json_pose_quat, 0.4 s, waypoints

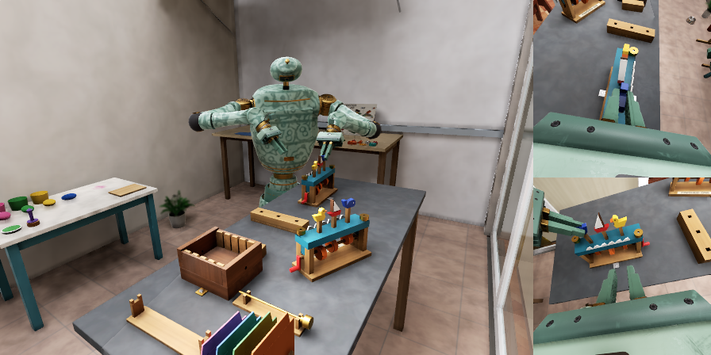R 530 -120 202, 50 51 -70, 71 -70 0, 19. L 570 57 171, 54 -49 -69, -70 -71 -4, 11. Base. Camera 1808 -407 503, -94 16 -31, 17 98 -4
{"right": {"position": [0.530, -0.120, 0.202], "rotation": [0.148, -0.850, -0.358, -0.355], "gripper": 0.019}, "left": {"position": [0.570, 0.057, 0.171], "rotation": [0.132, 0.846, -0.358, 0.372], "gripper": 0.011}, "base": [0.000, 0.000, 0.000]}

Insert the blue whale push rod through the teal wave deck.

{"right": {"position": [0.531, -0.120, 0.202]}, "left": {"position": [0.572, 0.058, 0.168], "rotation": [0.147, 0.850, -0.352, 0.364], "gripper": 0.000}}
